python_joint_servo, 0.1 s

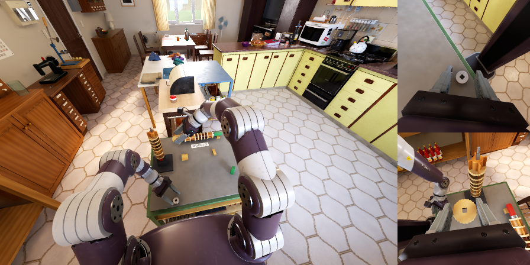R joints -5 20 29 75 -127 -63 -111, 508 5 331, 3 71 -70, 100 -5 0, 57. L joints 0 30 66 65 -140 -59 -163, 310 66 60, -46 -55 -70, -77 64 0, 52. Torso joints 715. Base. Camera 22 -16 834, 70 -14 -71, -19 -98 0
right.servo_j([-0.079, 0.340, 0.503, 1.303, -2.225, -1.097, -1.929])
right.gripper.move(0.057)
left.servo_j([-0.001, 0.528, 1.155, 1.140, -2.443, -1.026, -2.853])
left.gripper.move(0.052)
torso.move(0.715)
base.move(0.000, 0.000, 0.000)

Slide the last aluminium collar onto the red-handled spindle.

right.servo_j([-0.158, 0.470, 0.388, 1.132, -2.266, -1.170, -1.781])
right.gripper.move(0.050)
left.servo_j([-0.001, 0.529, 1.155, 1.140, -2.443, -1.027, -2.854])
